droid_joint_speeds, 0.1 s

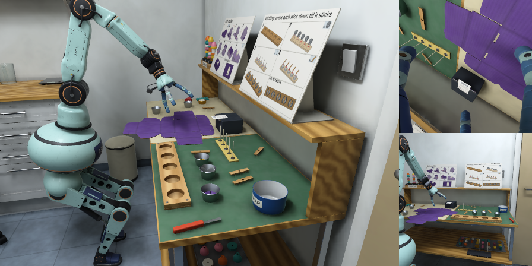R joints -6 -1 127 -63 30 -21, 446 -63 155, 47 -38 -80, 27 92 -28, 142, tips 0 -82 147, 71 41 147, -71 41 147. Torso joints 152. Base. Camera 381 -1315 503, 13 92 -38, 99 -14 -1

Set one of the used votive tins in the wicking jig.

[-0.11, -0.03, 0.04, 0.02, 0.03, 0.07, 0.00, 0.000, 0.000, 0.000, 0.000, 0.000, 0.000, 0.000, 0.000, 0.000, 0.000, 0.000, 0.000, 0.00]
